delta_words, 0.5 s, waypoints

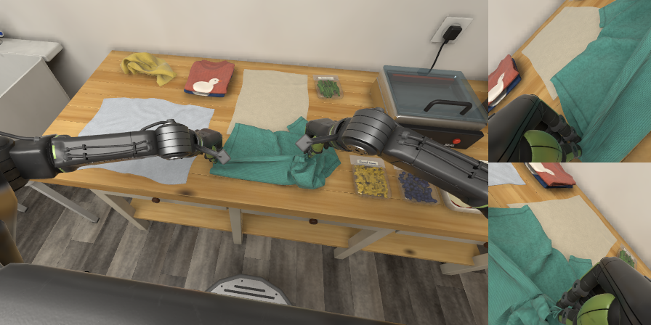R 175 491 356, 1 100 0, -20 0 98, 0, tips 14 43 124, 23 53 127, 3 48 126, -13 47 121, -28 49 110. L -88 558 380, 1 100 -1, -38 0 -93, 0, tips 17 -45 125, 21 -57 127, 4 -45 125, -12 -47 122, -28 -49 110. Base. Head 8 56. Camera 1427, 0 83 55, 100 0 0

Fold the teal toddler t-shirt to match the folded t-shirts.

R left 4 up 22 near 35 ccw 8t507542473i495471485m503487492r500500500l500501500 L right 0 tipaway 0t505458472i498530485m501511493r500499500l500500500 E499500
